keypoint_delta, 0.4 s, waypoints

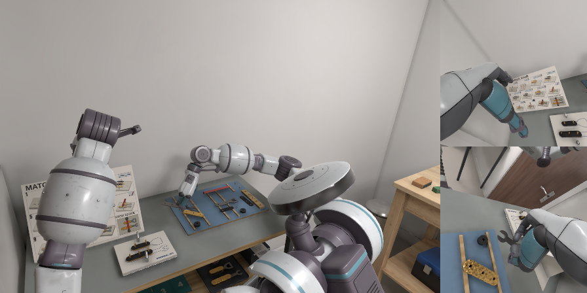R -138 790 1108, -24 97 3, -30 -4 -95, 1, tips 24 43 133, 27 73 135, 9 56 79. L -367 434 793, -11 97 23, 71 24 -67, 119, tips 22 14 152, 30 -130 154, 6 -130 154. Base. Camera 884, 1 40 92, 100 -3 0

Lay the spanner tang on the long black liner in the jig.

R441501393489498471508498478t501513493i502488493m500499501 L500500500 B500500500
